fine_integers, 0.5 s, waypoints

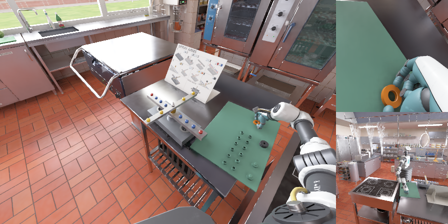R 439 -691 4, 0 0 -100, 86 -51 0, 19, tips 17 22 107, 17 70 108, 6 44 74, -10 40 66, -21 39 59. Base. Head -17 44. Camera 70 -31 622, 69 -21 -69, -29 -96 0
43868,-69059,415,27282,15533,-1,1945,1668,2238,10674,1725,6988,10771,629,4379,7412,-982,4043,6583,-2136,3941,5946,0,0,0,-2987,7593

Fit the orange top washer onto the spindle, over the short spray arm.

43797,-68988,550,27299,15556,-5,1410,1663,2439,10546,1725,6411,10598,631,4384,7013,-981,4043,6201,-2039,3943,5614,0,3,1,-2976,7585
